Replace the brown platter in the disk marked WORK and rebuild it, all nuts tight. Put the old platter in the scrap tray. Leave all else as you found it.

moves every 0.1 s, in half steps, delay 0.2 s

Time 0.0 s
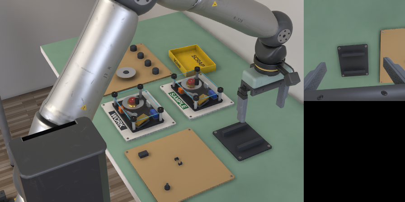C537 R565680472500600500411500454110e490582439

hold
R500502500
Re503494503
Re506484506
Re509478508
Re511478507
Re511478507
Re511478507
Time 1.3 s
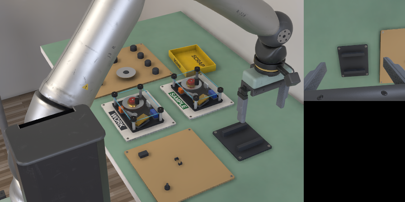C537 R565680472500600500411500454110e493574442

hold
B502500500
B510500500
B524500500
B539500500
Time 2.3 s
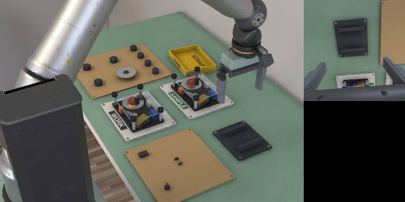C537 R552680497500600500411500454110e481574467

B534500500
B520500500
hold
hold
hold
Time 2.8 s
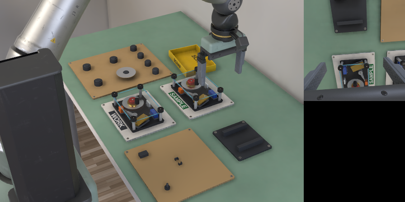C537 R544680512500600500411500454110e473574482

hold
hold
hold
R489500499500546500460
R478500499500594500460
R472500497498608501460
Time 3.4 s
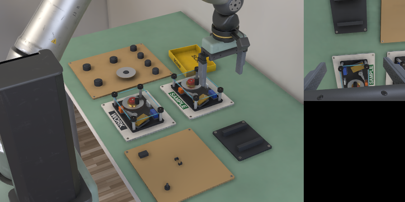C537 R545680511500600500409500459109e472574482

R467500496498610501460
R461500496500610500471
R457498498500610500500
R457500498500610500500
R457500498500610500500
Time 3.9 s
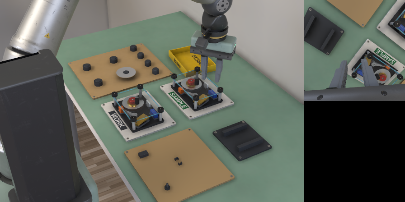C537 R535680510500600500418500557026e462572488

R456500496500610500500
R456500496498610501500e449498525
R455500498498610501500e448502528
R455500498500608500500e449502523
R456500496500610500500
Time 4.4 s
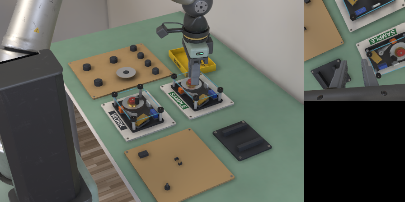C537 R523680509500600500508500600026e449570494

R456502496500610500500
R457506498500610500500
R459508497500610500500
R459514497498608501500
R463520498498608501500
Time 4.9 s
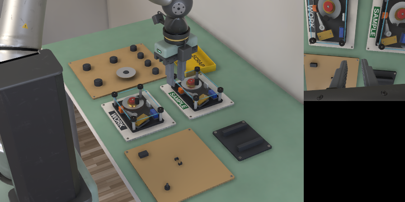C537 R511681509500600501591500542026e435572500

R472524499500610500500
R480526498500610500500
R489526497500610500500e473552551
R496524499499610498500
R498520501500610500500
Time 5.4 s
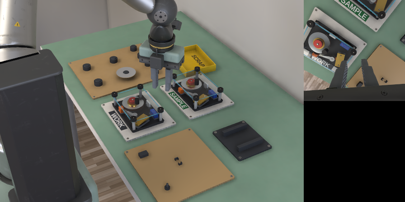C537 R503687508500600500582500443026e425583512

R498514501500602500500
R500508500500564500500
hold
hold
hold
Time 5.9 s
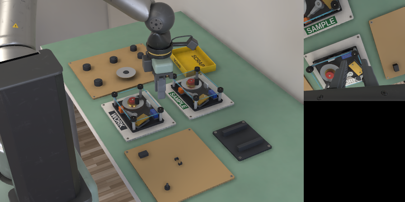C537 R503691508500600500515500401026e422592519

R502536499500506500500
R502570499498514501500
R503566501498516501500
R500542500500516500500
R500522500502510499500
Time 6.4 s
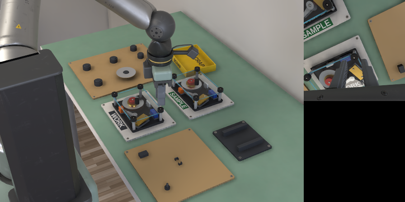C537 R503700508500600499509499400026e426598523

R500510500
Re497508505
hold
hold
R500500500
